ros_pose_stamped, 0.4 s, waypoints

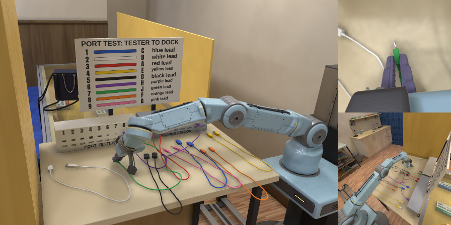R 827 -160 31, 28 -52 -81, -94 -30 -13, 9. Base. Camera 1055 758 599, -39 -84 -38, -91 41 5
pose: {position: {x: 0.8267, y: -0.1599, z: 0.0310}, orientation: {x: 0.756, y: -0.578, z: 0.282, w: 0.126}}
gripper: {position: 0.0089}
base: {forward: 0.0000, left: 0.0000, turn_left: 0.000}

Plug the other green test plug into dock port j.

pose: {position: {x: 0.7892, y: -0.1203, z: 0.0969}, orientation: {x: 0.745, y: -0.592, z: 0.277, w: 0.135}}
gripper: {position: 0.0000}
base: {forward: 0.0000, left: 0.0001, turn_left: 0.000}
